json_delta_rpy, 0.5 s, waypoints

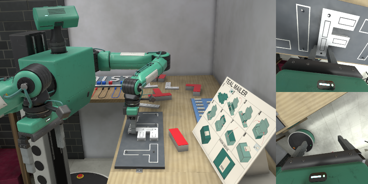R 405 -563 223, 0 0 -100, 0 -100 0, 110. L 431 -21 31, 0 0 -100, 28 -96 0, 35. Base. Camera 862 -1034 606, -35 87 -34, 93 35 -4

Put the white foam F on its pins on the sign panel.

{"right": {"position": {"x": 0.4, "y": -0.2, "z": -0.6}}, "left": {"position": {"x": 1.0, "y": 0.3, "z": -6.6}, "rotation": {"roll": 0.1, "pitch": -0.1, "yaw": 0.0}, "grip": 0.23}}
